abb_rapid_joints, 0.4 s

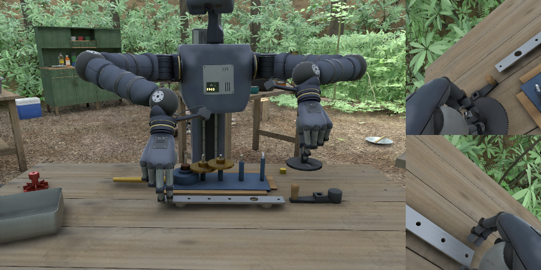R joints 97 44 -110 91 59 -59 73, 648 -243 36, -1 0 -100, 98 -20 -1, 37, tips 15 21 124, 24 73 125, 6 73 125, -10 41 66, -21 39 60. L joints 91 39 -92 100 -118 66 -125, 605 122 91, -1 0 -100, -98 21 1, 5, tips 15 -33 124, 16 -60 125, 7 -45 63, -10 -42 56, -22 -41 51. Torso joints 587. Base. Camera 1305 -274 360, -95 17 -27, 18 98 -1
T_ROB_R: MoveAbsJ [97.0,43.6,-110.1,91.1,58.9,-58.8,72.6], vmax, fine, tool0;
T_ROB_R: g_MoveTo 37.5;
T_ROB_R: Set_thumb [15.0,20.6,124.0];
T_ROB_R: Set_index [23.5,73.0,124.7];
T_ROB_R: Set_middle [6.2,73.2,125.0];
T_ROB_R: Set_ring [-10.3,40.7,65.8];
T_ROB_R: Set_little [-21.2,39.4,59.5];
T_ROB_L: MoveAbsJ [91.2,39.4,-91.7,100.1,-118.5,65.7,-124.8], vmax, fine, tool0;
T_ROB_L: g_MoveTo 4.6;
T_ROB_L: Set_thumb [15.1,-33.0,124.3];
T_ROB_L: Set_index [15.5,-60.1,125.2];
T_ROB_L: Set_middle [6.8,-44.9,63.1];
T_ROB_L: Set_ring [-9.7,-42.1,56.2];
T_ROB_L: Set_little [-21.7,-41.1,51.3];
Set_torso [587.0];
Set_base [0.0,0.0,0.0];

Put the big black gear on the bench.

T_ROB_R: MoveAbsJ [97.1,43.7,-110.1,91.3,58.8,-58.8,72.7], vmax, fine, tool0;
T_ROB_R: g_MoveTo 39.2;
T_ROB_R: Set_thumb [15.0,19.9,124.3];
T_ROB_R: Set_index [23.5,74.0,124.9];
T_ROB_R: Set_middle [6.2,74.2,125.5];
T_ROB_R: Set_little [-21.5,39.4,58.9];
T_ROB_L: MoveAbsJ [85.9,39.9,-93.9,99.4,-124.5,61.1,-122.8], vmax, fine, tool0;
T_ROB_L: g_MoveTo 0.0;
T_ROB_L: Set_thumb [17.2,-50.3,118.6];
T_ROB_L: Set_index [18.5,-43.1,118.7];
T_ROB_L: Set_ring [-9.8,-42.7,55.6];
T_ROB_L: Set_little [-21.4,-41.1,51.3];
Set_base [-0.1,0.0,0.0];
